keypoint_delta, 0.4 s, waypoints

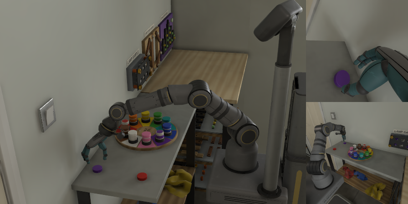R -256 898 1345, 1 100 1, -96 1 -27, 53, tips 13 7 105, 18 72 106, 3 72 106. Base. Camera 952, -2 44 90, 100 4 0

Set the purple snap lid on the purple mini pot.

R501541501497501499498500497t500500500i500499500m500500500 B500500500
